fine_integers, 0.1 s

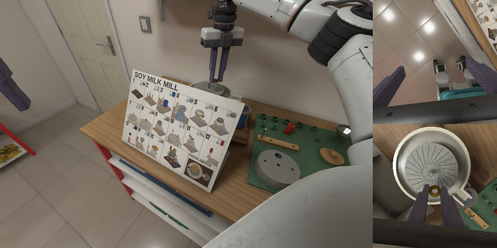R 551 -411 231, -1 1 -100, -32 -95 0, 23. L 416 146 373, 0 0 -100, 0 -100 0, 128. Base. Head -30 43. Camera 142 -41 492, 63 -37 -68, -50 -87 0
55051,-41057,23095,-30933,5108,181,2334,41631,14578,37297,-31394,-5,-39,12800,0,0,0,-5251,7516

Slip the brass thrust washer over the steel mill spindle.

57739,-40765,22795,-31121,4305,-73,24,41615,14563,37296,-31406,-4,-17,12800,-3,-1,-1,-5246,7517
